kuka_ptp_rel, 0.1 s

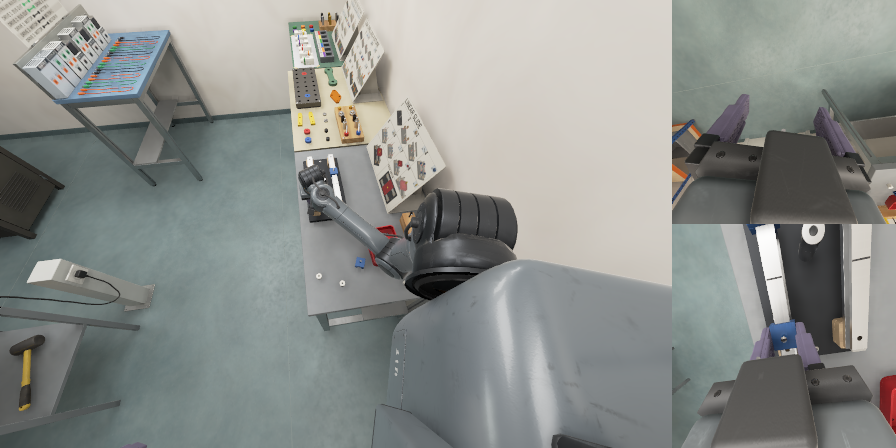R joints -2 12 30 98 20 -89 21, 380 -579 925, 11 -28 -95, -93 -36 0, 33. L joints 29 -2 13 75 -32 -106 20, 579 275 968, 0 0 -100, 0 -100 0, 94. Torso joints 557. Base. Head -77 60. Camera 175 -65 1674, 11 -49 -87, -98 -22 0

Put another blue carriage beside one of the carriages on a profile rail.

R: PTP_REL {A1 1.92, A2 0.73, A3 1.42, A4 -2.68, A5 -0.88, A6 0.74, A7 -0.99}
R: GRIP(23.5)
L: PTP_REL {A1 -0.05, A2 -0.01, A3 0.02, A4 0.06, A5 -0.01, A6 -0.03, A7 -0.01}
